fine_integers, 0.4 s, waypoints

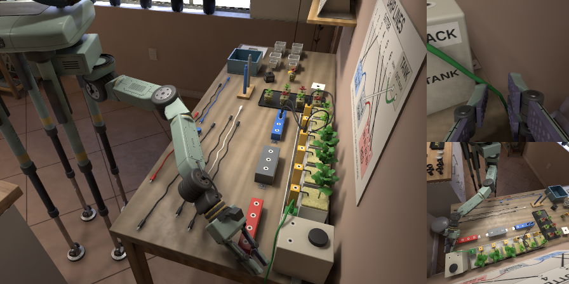R 734 -736 37, 59 -65 -47, -73 -68 1, 22. Base. Camera 610 -1104 724, 4 78 -63, 100 -6 -1
73428,-73615,3735,21892,-9481,12987,2165,0,0,0

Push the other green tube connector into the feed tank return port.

74592,-74281,3041,21624,-9770,12852,60,1,20,0
